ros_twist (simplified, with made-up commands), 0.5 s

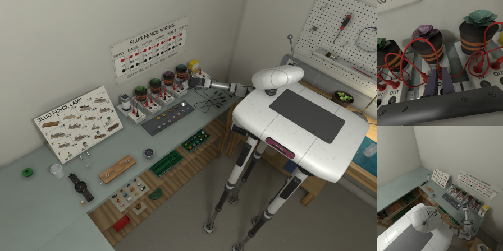R 870 -161 920, 83 -2 -56, -3 -100 -1, 10. Base. Camera -95 968 2166, 39 -53 -76, -74 -67 9

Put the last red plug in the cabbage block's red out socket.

twist: {linear: {x: -0.002, y: -0.001, z: -0.005}, angular: {x: -0.05, y: 0.00, z: 0.00}}
gripper: {position: 0.000}
cmd_vel: {linear: {x: 0.000, y: 0.000}, angular: {z: 0.000}}
